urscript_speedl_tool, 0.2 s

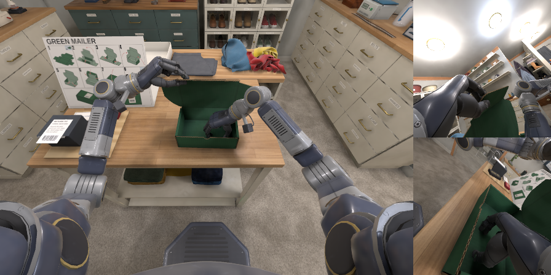R 46 526 390, -1 100 1, -100 -1 10, 45, tips 15 16 124, 23 78 125, 6 75 124, -10 42 58, -22 41 53. L -76 294 448, 90 40 18, -37 91 -20, 0, tips 21 -42 124, 25 -57 126, 7 -50 124, -10 -43 56, -22 -42 51. Base. Head 0 54. Camera 543, 0 81 59, 100 0 0

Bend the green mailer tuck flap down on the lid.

speedl(in_tool([0.000, 0.000, 0.000, 0.00, 0.00, 0.00]), a=5) # right
rq_move(174) # right
set_thumb([0.000, -0.005, 0.000]) # right
set_index([0.000, 0.005, 0.000]) # right
set_middle([0.000, 0.007, 0.000]) # right
set_ring([0.000, -0.004, 0.010]) # right
set_little([0.002, 0.000, 0.005]) # right
speedl(in_tool([-0.009, 0.027, 0.015, 0.23, -0.18, 0.36]), a=5) # left
rq_move(254) # left
set_thumb([-0.005, 0.000, 0.000]) # left
set_index([0.000, 0.000, 0.000]) # left
set_middle([0.000, 0.000, 0.000]) # left
set_ring([0.000, 0.000, 0.000]) # left
set_little([0.000, 0.000, 0.000]) # left
set_base([0.000, 0.000, 0.00])
set_head([0.00, 0.00])
